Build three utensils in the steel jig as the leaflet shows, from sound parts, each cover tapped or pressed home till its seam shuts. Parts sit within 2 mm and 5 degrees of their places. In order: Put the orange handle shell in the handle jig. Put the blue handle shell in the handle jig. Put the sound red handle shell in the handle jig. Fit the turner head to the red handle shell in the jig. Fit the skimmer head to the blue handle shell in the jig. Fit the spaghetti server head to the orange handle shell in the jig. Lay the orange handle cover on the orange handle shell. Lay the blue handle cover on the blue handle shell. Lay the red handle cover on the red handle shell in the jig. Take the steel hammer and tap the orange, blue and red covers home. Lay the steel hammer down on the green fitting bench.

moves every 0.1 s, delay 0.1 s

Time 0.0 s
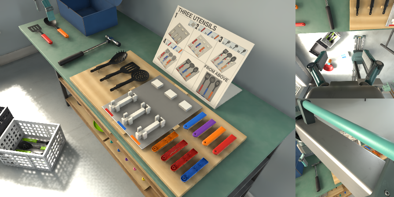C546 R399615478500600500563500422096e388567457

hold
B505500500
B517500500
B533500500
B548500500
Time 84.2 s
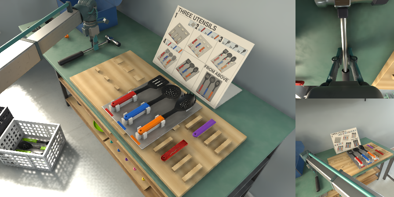C546 R427690536500600500568500427013e417633513

R501448498
R502437491505501501500
R506435481510502503500
R510439465515503505500
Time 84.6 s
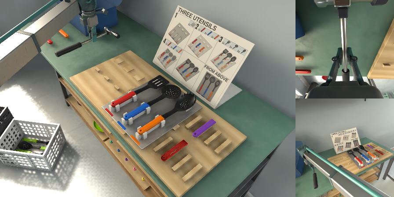C546 R427674535499600502568502426013e417621512

R515449452517504507500
R517462442519504508500
R520471436520504508500
R521479433521504508500
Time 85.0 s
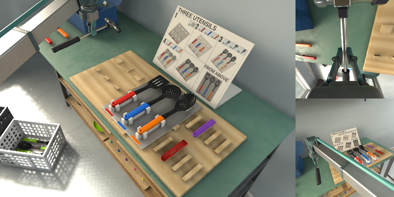C546 R431658520492597521564521426013e424606490

R521484432521505509500
R521488431522505509500
R521492430522505509500
R522494430523505509500
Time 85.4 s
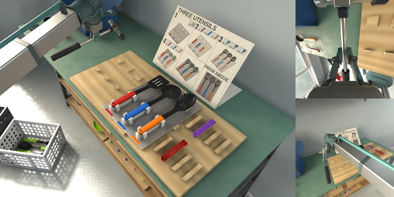C546 R438653498484588544557545431013e432606457

R522495430523505509500
R522495430523505510500
R522495430523505510500
R521495430523505510500
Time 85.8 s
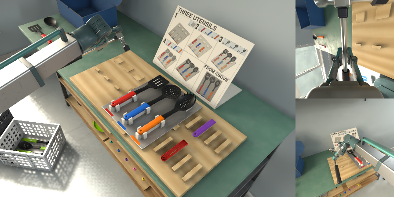C546 R445652475478572566547567443013e439613423

R522495431523506509500
R522495431523506509500
R522496430523505509500
R522495430524505510500
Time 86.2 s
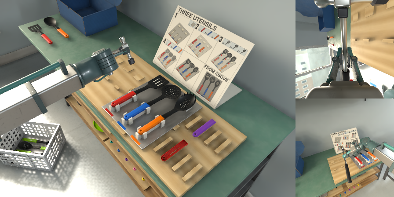C546 R452651452476550583536584460013e445622393

R522495429523505510500
R522495429523505509500
R522495429522505509500
R522495429522504509500
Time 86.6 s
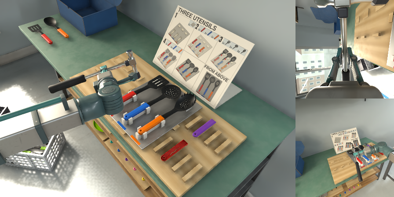C546 R459649429477524594524595482013e449634367

R522495430521504509500
R522495429520504508500
R522495430519504507500
R520495436517504506500
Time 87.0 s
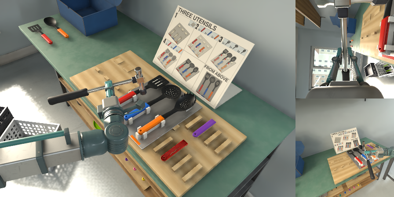C546 R466648405481499598514599504013e452645345

R517496444515503506500
R513497457511502504500
R509498469508501503500
R505498483
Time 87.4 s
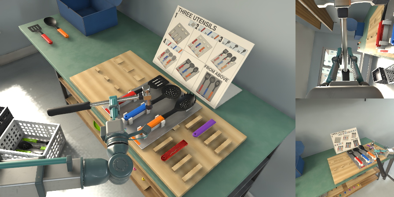C546 R471647387486482597508598519013e455653329

R502499493
hold
R500499500
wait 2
R506551509478500507500
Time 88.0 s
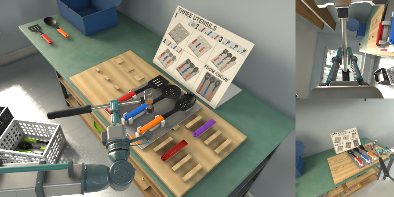C546 R472647384486480597507597522013e456654325

R511588514461500512500
R508556509476500507500
R500484497506500496500
R494442490524500493500
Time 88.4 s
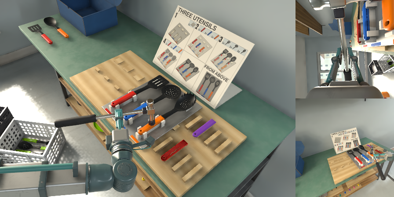C546 R474665388486504599500600496017e458658327

R492439491526500494500
R495460494518500496500
R498480498
hold
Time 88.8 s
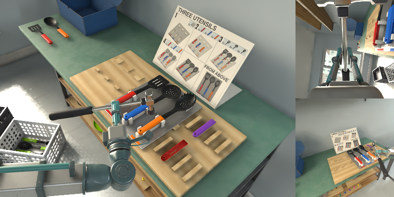C546 R473648385486481597507598520013e456655326

R499497500501500499500
hold
hold
hold
hold
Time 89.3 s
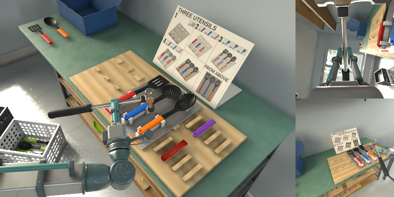C546 R473646385486479597507597522013e456654326

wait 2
R504551508477500507500
R508587512461500512500
R505556507475500507500
R498484495507500496500
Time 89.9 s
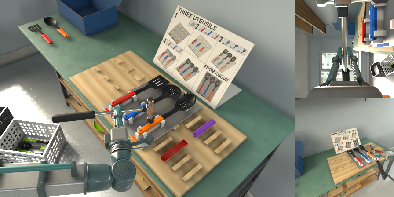C546 R474662387486501599499600499014e457656326

R494443490524500493500
R492441490525500494500
R495462494516500495500
hold
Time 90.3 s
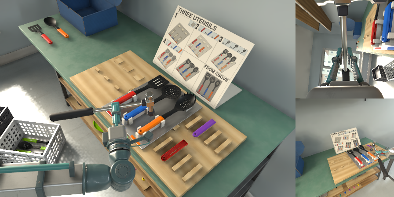C546 R472649385486484598507598518013e456655326

R500494499504500499500
hold
hold
hold
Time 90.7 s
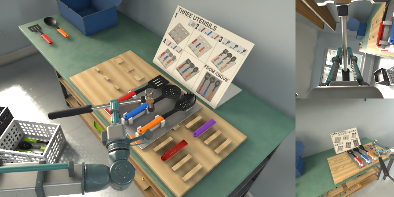C546 R472647384486479597508597522013e456654325

R485499516
R471499532
R458499545
R457499545
